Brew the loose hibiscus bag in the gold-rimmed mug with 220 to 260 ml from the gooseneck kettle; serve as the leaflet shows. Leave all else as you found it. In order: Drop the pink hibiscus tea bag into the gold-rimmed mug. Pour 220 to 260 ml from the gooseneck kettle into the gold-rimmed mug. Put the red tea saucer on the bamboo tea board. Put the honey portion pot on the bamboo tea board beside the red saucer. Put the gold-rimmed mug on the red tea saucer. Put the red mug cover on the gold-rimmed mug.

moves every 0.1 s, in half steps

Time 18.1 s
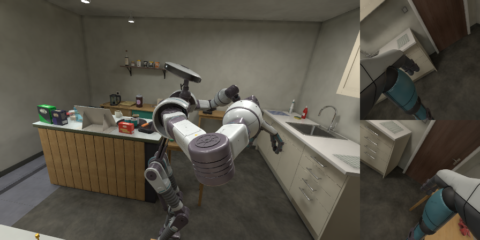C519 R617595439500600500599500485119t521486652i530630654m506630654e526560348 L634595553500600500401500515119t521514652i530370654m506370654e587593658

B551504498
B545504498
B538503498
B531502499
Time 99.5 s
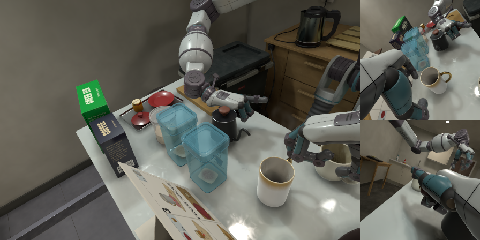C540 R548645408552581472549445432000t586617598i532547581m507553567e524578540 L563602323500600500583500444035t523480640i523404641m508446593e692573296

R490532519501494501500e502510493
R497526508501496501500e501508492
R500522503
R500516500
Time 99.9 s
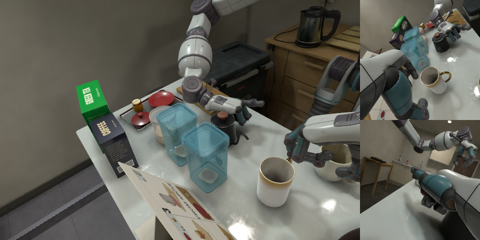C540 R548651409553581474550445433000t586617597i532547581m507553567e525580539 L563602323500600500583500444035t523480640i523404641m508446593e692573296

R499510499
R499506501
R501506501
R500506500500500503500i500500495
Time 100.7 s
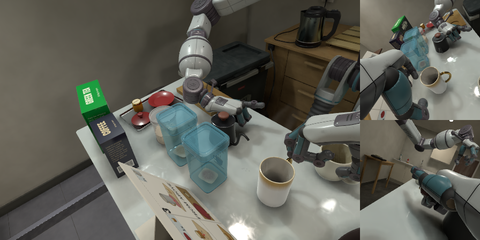C540 R548652409552582474551446433000t587617598i532547580m507553566e525581539 L564602323500600500583500444035t523480640i523404641m508446593e692573296

Ri500504512m500498514
Ri500523536m500510546
Ri501546546m500544568
Ri501544533m500549554
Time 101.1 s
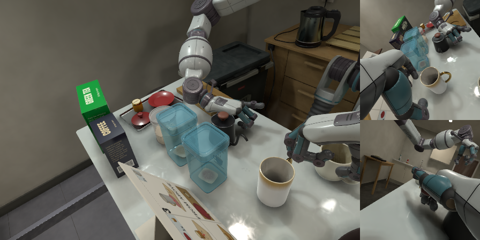C540 R548652410552581474551446433000t584618598i532576622m507572624e525581539 L563602323500600500583500444035t523480640i523404641m508446593e692573296

Ri501529515m500540526
Rt498500501i501515504m500520506
Ri501508502m500509502
R499502499
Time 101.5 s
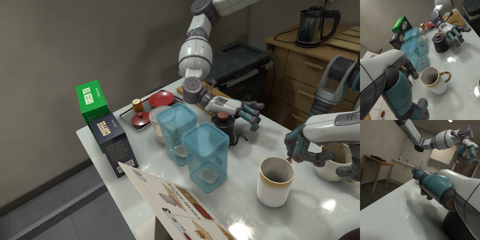C540 R548652410552581474551446433000t583618598i533600630m507604637e525581539 L564602323500600500583500444035t523480640i523404641m508446593e692573296

R499496499
R497490497m500501500
R496478498
R493466498
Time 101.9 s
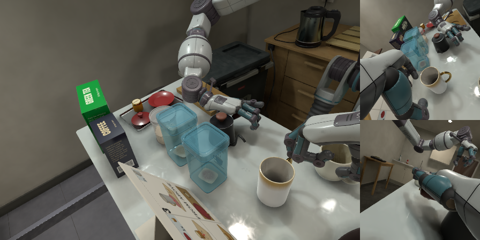C540 R547649409553581474550446433000t583618599i533600630m507605637e525580539 L563602323500600500583500444035t523480640i523404641m508446593e692573296

R487452501t501500500e493474507
R486444502e493470507
R483434502e494468511
R480428504e494468514
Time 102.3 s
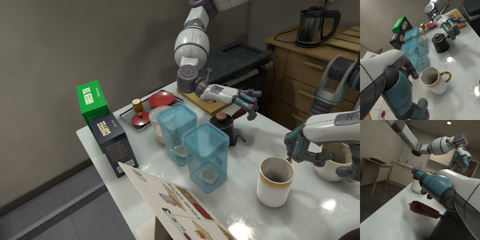C540 R544636409552581474550446433000t584618599i533601630m507605637e524574541 L563602323500600500583500444035t523480640i523404641m508446593e692572296

R481420506e495466515
R486418505e496466514
R489432502e497470511
R497458503
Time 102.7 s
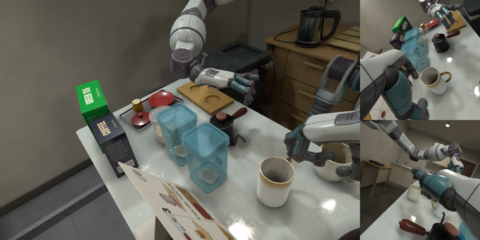C540 R541621410552581474550446433000t584618599i533601630m507605637e523567544 L564602323500600500583500444035t523480640i523404641m508446593e692572296

R500480500
hold
hold
hold
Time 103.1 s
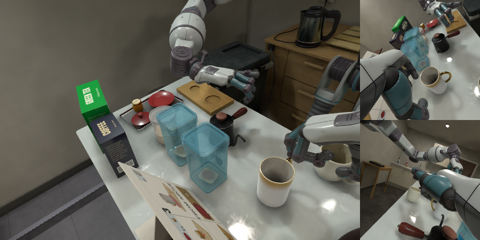C540 R541620410553581474550446433000t584618599i533601630m507605637e522567544 L563602323500600500583500444035t523480640i523404641m508446593e692573296

hold
Rt513488505i500508504m500503501
Rt522451524i499526508m499517502
Rt506407541i497546504m499528502
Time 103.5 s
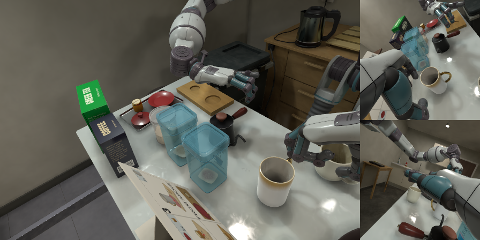C540 R541620410553581474550446433004t600591614i533617637m507615639e522567544 L563602323500600500583500444035t523480640i523404641m508446593e692573296

Rt462378538i497545497m499545495
Rt421385512i497529494m499532495
Rt433424493i499516495m500524493
Rt459463483m500512495
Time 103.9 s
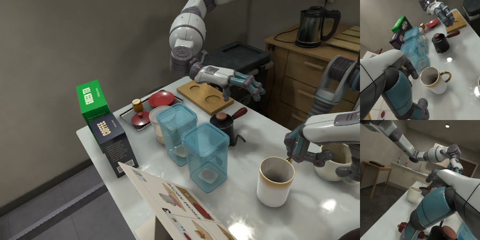C540 R541620410553581474550446433119t531463637i530658631m506655634e522567544 L563602323500600500583500444035t523480640i523404641m508446593e692573296

Rt488487489
Rt494495495
Rt498498497
R497500503t498502499i500497503m500499502 L501498499
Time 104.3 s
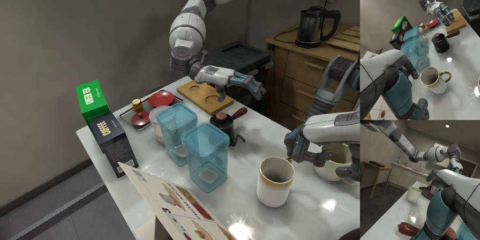C540 R541620410553581474550446433119t523455630i530660631m506660631e522567544 L563602323500600500583500444035t523480640i523404641m508446593e692573296

R488502511503504503500t499506503i500493506m500495505 L509494492
R475504520504508504500t499508508i500490508m500491508 L522490483
R453506534507512507500t499511510i500489510m500489510 L539482468
R435508547511516509500t500512509i500489509m500489509 L555476457
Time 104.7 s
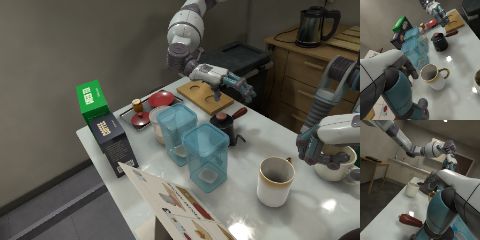C540 R533621416548584474548450428119t521465639i530649641m506651641e524565548 L569599319499600500583500444035t523480640i523404641m508446593e696571296

R423508558513520512500t500511507i500489509m500489509e517464549 L563472447501500499500
R418510562513522515500i500494504m500495504e520462549 L566470444
R416512562513524515500t500504503i500495503m500495504e520466547 L567470443
R416512559513522515500t500502501m500496502e520472541 L567468443
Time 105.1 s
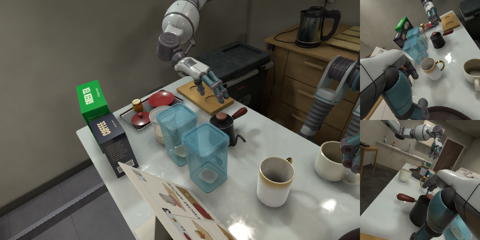C540 R516623428535590475539462416119t522475645i530640647m506642648e528558558 L583592307499600500583501444035t523480640i523404641m508446593e709565296

R417514560513522515500t500502501e519476537 L564474446
R416510559513522515500t500499500i500497502e519474537 L558470448
R417516560515522514500t500505501i500492503m500495501e517478531 L546482462
R414514560513522515500t500498499i501500500m500500501e515482526 L531488475
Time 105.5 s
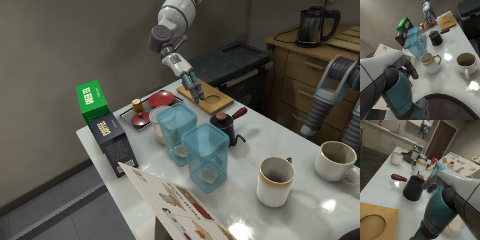C540 R498626441523595480528474408119t522478647i530634650m506637649e531553565 L594588298499600500583501444035t523480640i523404641m508446593e720560297

R414512560513522515500t500501500i500502499m500501500e516484524 L512490487
R414516560513524515500i500505498e514486522 L503498495
R419516559513524515500e510488518
R416512559513522515500e510490515
